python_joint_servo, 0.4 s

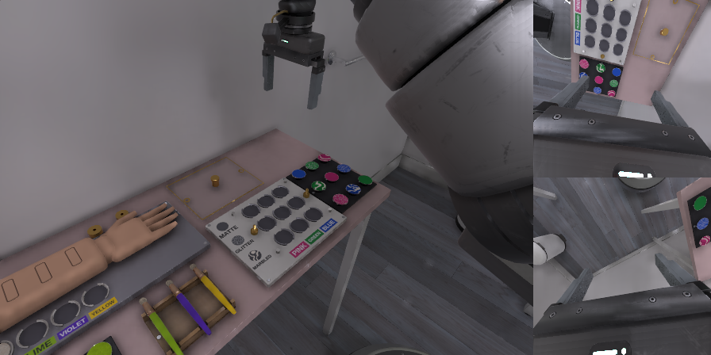R joints 120 36 -117 109 -75 20 159, 506 -279 229, 0 0 -100, 0 100 0, 110. L joints 125 17 -125 98 -62 30 96, 543 172 251, 0 1 -100, 95 32 0, 110. Torso joints 720. Base. Camera 20 497 521, 69 -37 -63, -45 -89 2
right.servo_j([2.100, 0.633, -2.034, 1.895, -1.310, 0.356, 2.781])
right.gripper.move(0.110)
left.servo_j([2.189, 0.291, -2.188, 1.704, -1.086, 0.530, 1.682])
left.gripper.move(0.110)
torso.move(0.720)
base.move(0.000, 0.000, 0.000)

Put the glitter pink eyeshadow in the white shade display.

right.servo_j([2.101, 0.631, -2.033, 1.893, -1.311, 0.358, 2.781])
left.servo_j([2.168, 0.235, -2.212, 1.743, -0.993, 0.492, 1.067])
